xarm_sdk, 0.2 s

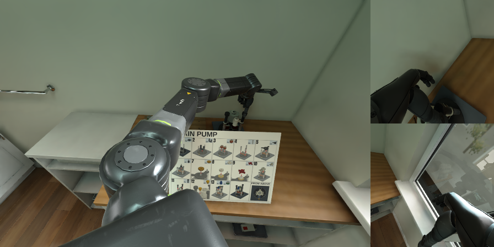R 439 -215 1308, 0 0 -100, 100 0 0, 96, tips 15 -12 123, 21 106 124, 4 106 125, -13 107 122, -28 104 102. L 621 550 1005, 0 0 -100, -75 -66 1, 79, tips 19 10 123, 24 -84 125, 6 -84 125, -10 -40 66, -21 -39 59. Base. Head 65 41. Camera 23 73 1486, 32 69 -65, 91 -42 0
right.set_servo_cartesian([438.9, -215.2, 1308.4, 179.9, -0.1, 90.0])
right.set_gripper_position(850)
right.move_thumb(14.9, -12.0, 123.1)
right.move_index(21.1, 105.6, 124.2)
right.move_middle(3.9, 106.3, 125.3)
right.move_ring(-12.5, 106.7, 121.6)
right.move_little(-28.1, 104.4, 102.2)
left.set_servo_cartesian([620.9, 549.8, 1005.1, 179.7, -0.1, -49.0])
left.set_gripper_position(697)
left.move_thumb(19.5, 9.7, 123.0)
left.move_index(24.1, -84.4, 125.2)
left.move_middle(5.9, -83.8, 125.1)
left.move_ring(-9.8, -40.2, 66.0)
left.move_little(-21.4, -39.4, 59.1)
base.move(0.0, 0.0, 0.0)
head.move(65.1, 40.8)

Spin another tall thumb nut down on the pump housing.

right.set_servo_cartesian([441.0, -213.6, 1308.0, 180.0, -0.1, 90.0])
left.set_servo_cartesian([630.9, 541.8, 1005.3, 180.2, 0.0, -48.7])
left.set_gripper_position(509)
left.move_thumb(10.5, -13.3, 123.0)
left.move_index(24.1, -84.6, 125.2)
left.move_middle(5.8, -83.9, 125.1)
left.move_ring(-9.8, -40.2, 65.7)
left.move_little(-20.9, -39.5, 58.7)
